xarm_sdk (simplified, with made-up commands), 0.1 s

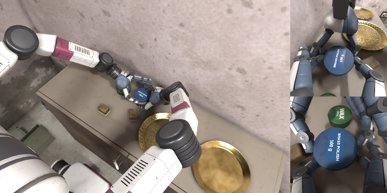R 663 -59 18, -5 64 -77, 99 12 4, 67, tips 0 -46 144, 23 79 144, 0 38 146, -23 89 139. L 656 -36 61, 12 -81 -58, -99 -14 -1, 73, tips 0 47 145, 23 -86 142, 0 -44 146, -23 -82 144. Camera 231 -312 837, 46 27 -84, 55 -84 3
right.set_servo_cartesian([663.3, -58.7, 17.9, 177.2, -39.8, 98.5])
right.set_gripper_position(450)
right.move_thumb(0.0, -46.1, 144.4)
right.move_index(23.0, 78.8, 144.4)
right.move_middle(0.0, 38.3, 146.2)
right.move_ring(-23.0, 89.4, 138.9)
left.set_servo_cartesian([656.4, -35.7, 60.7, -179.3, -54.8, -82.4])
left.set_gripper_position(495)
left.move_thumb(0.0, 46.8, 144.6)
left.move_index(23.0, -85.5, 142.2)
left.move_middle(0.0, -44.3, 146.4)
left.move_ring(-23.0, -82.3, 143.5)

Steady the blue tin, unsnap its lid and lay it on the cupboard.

right.set_servo_cartesian([662.2, -58.0, 11.9, 177.9, -39.8, 98.3])
right.set_gripper_position(352)
right.move_thumb(0.0, -7.3, 134.8)
right.move_index(23.0, 78.2, 144.7)
right.move_middle(0.0, -14.7, 123.2)
right.move_ring(-23.0, 83.0, 142.5)
left.set_servo_cartesian([657.3, -35.5, 59.7, -179.3, -54.9, -82.5])
left.set_gripper_position(395)
left.move_thumb(0.0, 8.7, 136.0)
left.move_index(23.0, -88.9, 139.8)
left.move_middle(0.0, 11.6, 125.3)
left.move_ring(-23.0, -81.9, 143.7)
